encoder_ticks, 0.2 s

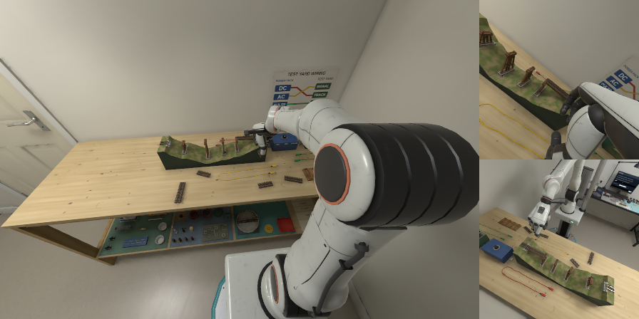R joints 5 2 118 5 28 -26, 618 -11 170, 0 -1 -100, 100 7 0, 26, tips 24 33 155, 24 100 157, 9 62 105, -14 57 93, -30 56 84. Torso joints 498. Base. Camera 22 148 726, 69 -7 -72, -10 -99 0
2109,2070,3386,2110,2368,1748,26,24,33,155,24,100,157,9,62,105,-14,57,93,-30,56,84,498,0,0,2048

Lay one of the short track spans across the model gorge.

2146,2020,3487,2229,2334,1614,26,23,34,154,24,100,157,9,62,105,-14,58,93,-30,56,84,498,0,0,2048
